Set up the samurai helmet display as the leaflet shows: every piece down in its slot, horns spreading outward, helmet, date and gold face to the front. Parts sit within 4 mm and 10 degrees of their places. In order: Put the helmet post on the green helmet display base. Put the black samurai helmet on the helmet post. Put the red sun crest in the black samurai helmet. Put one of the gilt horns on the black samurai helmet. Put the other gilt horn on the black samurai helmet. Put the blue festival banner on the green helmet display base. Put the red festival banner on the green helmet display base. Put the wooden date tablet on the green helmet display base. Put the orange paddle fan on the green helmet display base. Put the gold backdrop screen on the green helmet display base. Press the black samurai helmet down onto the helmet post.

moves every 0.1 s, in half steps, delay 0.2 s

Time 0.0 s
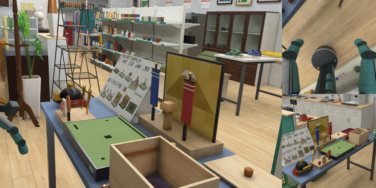C515 R423577373510599501435507424148t500416653i573542653m427542653e356521403

hold
R507494507498498498500t500506500i495497500m505497500
R518488518497496494500t500512500i490494500m510494500
R536476535493492489500t500511500i490494500m510494500
R552464553490488483500t500509500i491495500m509495500
R562456563486484480500t500506500i491495500m509495500
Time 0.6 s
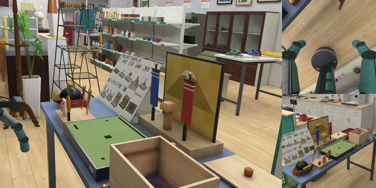C515 R426576376513599499437508423134t500425653i565538653m435538653e356522404

R562454565484484480500t500505500i491495500m509495500
R554462553488488482500t500505500i491495500m509495500
R538474537492490487500t500507500i491495500m509495500
R521484521497494492500t500508500i491495500m509495500
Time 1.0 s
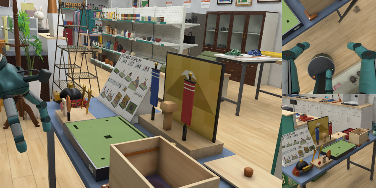C515 R438567388527596491447507416112t500433653i555532653m445532653e357523410

Rt500508500i490494500m510494500
Rt500508500i496498500m504498500
R500500500500500500500t500508500i496498500m504498500
Rt500508500i498499500m502499500
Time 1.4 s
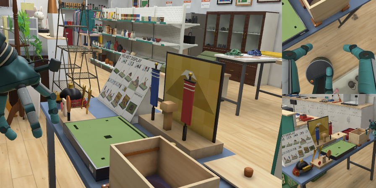C515 R443564392532594490450508414090t500442653i544525653m456525653e358523412

R500500500t500499499i496498499m504498499 B503500502
Rt500508499i484491497m516491497 B510500506
Rt500503500i499500500m501500500 B521500513
Rt500511499i492495499m508495499 B533501521
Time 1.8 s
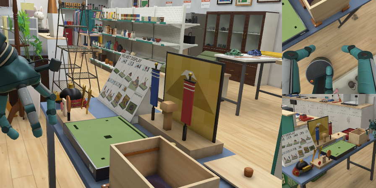C515 R443564392532594490450508414081t500448652i541523652m459523652e358523412

Rt500500501i507504501m493504501 B543501528
R509506505t500499500 B552502533
R505504505 B559502537
B565502540
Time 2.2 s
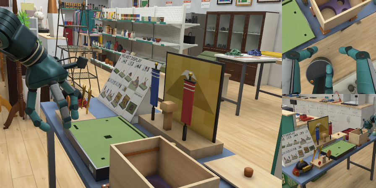C515 R458564405533594492456508411069t500455652i536521652m464521652e370523419

Rt500499500 B568502541
B570503544
B570503545
B567503541
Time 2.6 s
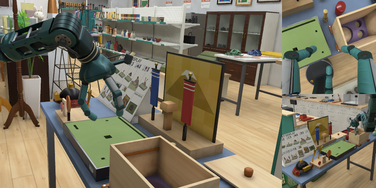C515 R484564433533594496466508406077t500453652i540523652m460523652e394523435

B562502537
B555502534
B547502529
B537501524
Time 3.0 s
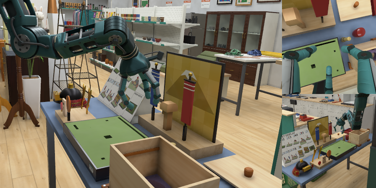C515 R507565463533594500478508403077t500453652i540523652m460523652e418523455

B527501515
R497496496 B515501508
hold
hold
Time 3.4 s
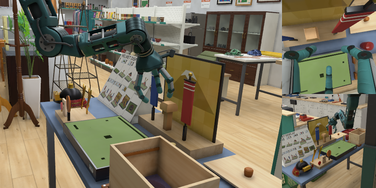C515 R518564481533594502484507402077t500453652i540523652m460523652e430523468

hold
hold
hold
hold
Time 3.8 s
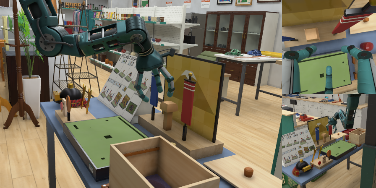C515 R517564480533594502484508402077t500453652i540523652m460523652e431523469

hold
hold
hold
R500482500 B500500500
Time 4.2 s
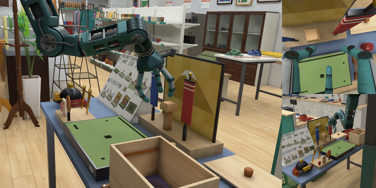C515 R518564481533594502484508402077t500453652i540523652m460523652e431523469

R502460502
R505430507500498502500
R512414518501494504500
R532432549503490510500
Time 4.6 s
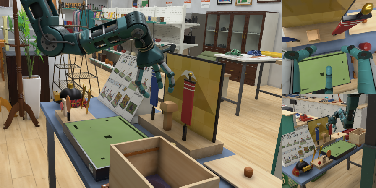C515 R518559481533594502484508402077t500453652i540523652m460523652e432523469

R552472579504486517500
R561522591504482517500
R554560582504482515500
R532588551503488510500
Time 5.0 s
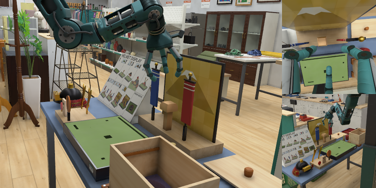C515 R525548492525597506492509401077t500453652i540523652m460523652e445516471

R512594520
R500578502502498500500
R498552498
R500526498
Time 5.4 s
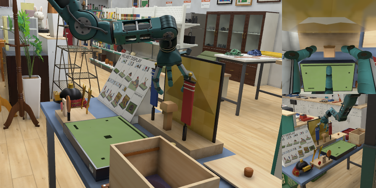C515 R531565502518598509498510400077t500453652i540523652m460523652e454509475

hold
hold
hold
hold
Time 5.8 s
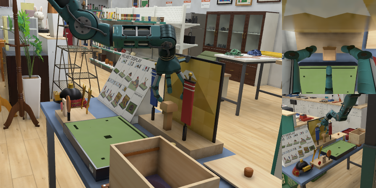C515 R531570501518598510499510401077t500453652i540523652m460523652e455509475

R498512498
R500528498
R500542498
R502548498
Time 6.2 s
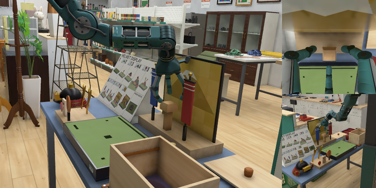C515 R531572501518598510498510401077t500453652i540523652m460523652e454509475

R500544500
R500532500
R498518500
hold
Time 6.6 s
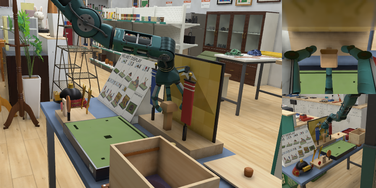C515 R531581501518598510498510401077t500453652i540523652m460523652e457507475

hold
R500500500t500503500i498499500m502499500
Rt500508500i493496500m507496500
Rt500512500i490494500m510494500
Rt500512500i490494500m510494500
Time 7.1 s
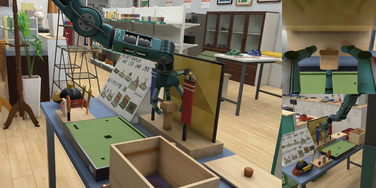C515 R531582501518598510499510401075t500454652i540523652m460523652e457507475

Rt500507498i492495498m508495498
Rt500515495i481489493m519489493
Rt500523491i470483486m529483486
Rt500525490i469482484m529483485
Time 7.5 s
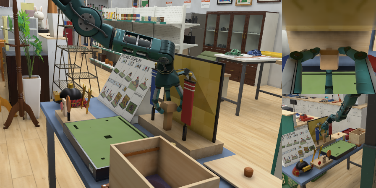C515 R531582501518598510499510401056t500464652i532518652m469518652e457507475

Rm525486488
Rt500523491i471483486m523487489
Rt500522492i472483487m522487490
Ri473483487m521488490
Rt500521492i473483487
Ri474483488m520488491
R502496500i474483488
Rt500521493i474483488
Ri475483488
Ri475483488
Rt500520493i475483488
R500496500500500498500i476483488m519489491
R496496498502500496500i476483489
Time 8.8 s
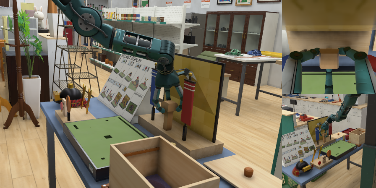C515 R531582501518598510498510401051t500465652i530518652m473515651e458507475

R496488498503500494500i476482489m519489492
R496478498i476482489
R496466499i476482488
R496456499i477482488m517490492
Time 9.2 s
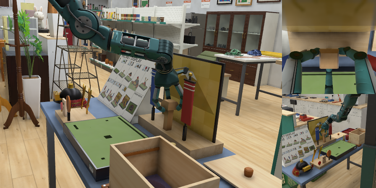C515 R531581501521597511499512401050t500465652i530518652m474515651e455509475

R498454500i477482489
R498462500t500519493i478482489m517490493
R498474500t500518494i479482490m505497498
Rt501517494i481482491m504498499
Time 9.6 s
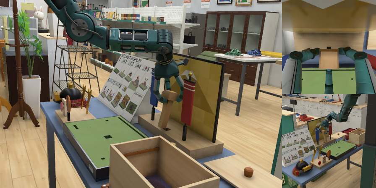C515 R530572501521597511499512401045t500465652i530517651m480511648e452511474

R500496500t501516494i483482491m503498499
Rt501515495i484482492m502499500
Rt501515495i484482492m501499500
R493496495t501515495i485482492m501499500
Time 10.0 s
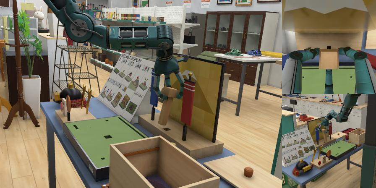C515 R530570501521597511499512401046t500465652i530517652m480512649e452511474

R475488489t501515495i485482492m501499500
R449482475500500502500t501515495i485482492m500499500
R420482461t501515495i486481492m500500499
R398486448498498502500t501514496i486481493m499500500
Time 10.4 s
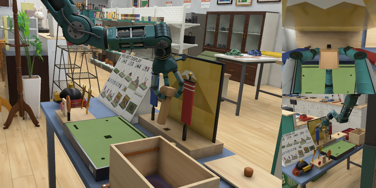C515 R527568499521597511499512401047t500465652i530518652m479512650e450513474

R382492442t501514496i486482493
R379494440t501515495i485481492m500499500
R377496440499500504500t501516494i484480491m501499499
R383500440t501516495i485481492m501499499
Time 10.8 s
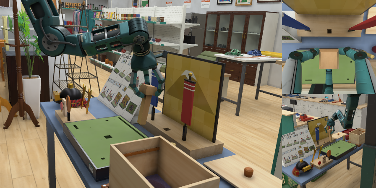C515 R506566488521597511500511401048t500465652i530517651m477513650e432523471

R390506445t501515495i485481492m501499499
R411512456498498504500t501516494i484480491m501498499
R439516472t501517494i483479490
R468516484t501518494i483479490m502498500
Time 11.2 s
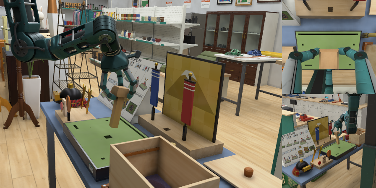C515 R482566476520598511499511401047t500465652i530517651m477513650e411528470

R487512492t501518494i482478490m502498500
R498508498t501518494i483479490m502498499
Rt501517494i483479490m502498499
Rt501517494i484479491m501498499
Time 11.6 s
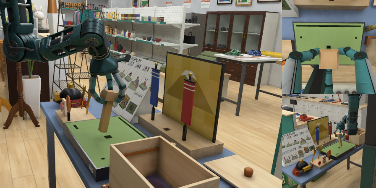C515 R476569473518598510500510401047t500465652i530517651m478513651e405529471

Rt501517495i484480491m500499500
Rt501517495i484480491m500499500
Rt501517494i484480491m501499499
Rt501517494i484480491m501498499
Rt501516495i485480492m500498500
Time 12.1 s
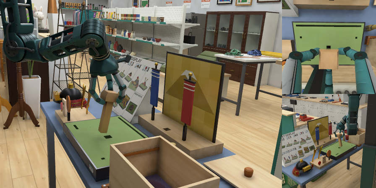C515 R476569473518598510500510400047t500465652i530517651m477513651e405529471

Rt501516495i485480492m500499500
Rt501516495i484480492m500498500
Rt501516494i485480491m501498499
R500500500t501516495i485481492m501498500
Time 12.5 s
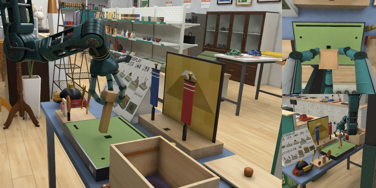C515 R476569473518598510500510400048t500465652i530517651m477513651e405529471

Rt501516495i485481492m500498500
Rt501516495i485480492m500498500
R498500500t501516495i485480492m500498499
Rt501516495i485481492m500498499
R498500500500500498500t501515495i485481492m500498499
R500502500503500494500t501516495i485481492m500498500
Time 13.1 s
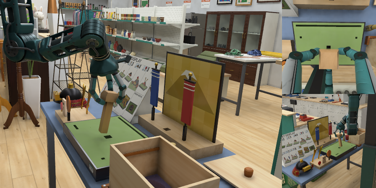C515 R476569473518598510500510400048t500465652i530517651m477513651e405529471

R498506500505500491500t501516495i485481492m500498500
R496510499510500483500t501516495i484480492m500498500
R494512499513500479500t501516494i484480491m501498499
R494510499511500481500t501516495i485480492m500498500
